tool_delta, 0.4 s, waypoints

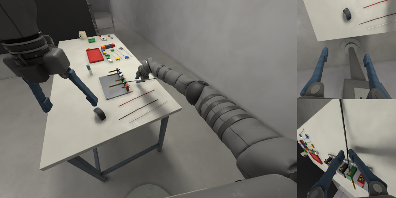R -84 531 732, -36 78 52, 29 62 -73, 14. L -242 263 235, 0 100 0, 99 0 17, 124. Camera 1428, 0 72 70, 100 0 0

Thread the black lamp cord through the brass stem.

R522501499503496502500 L500500500500500500500
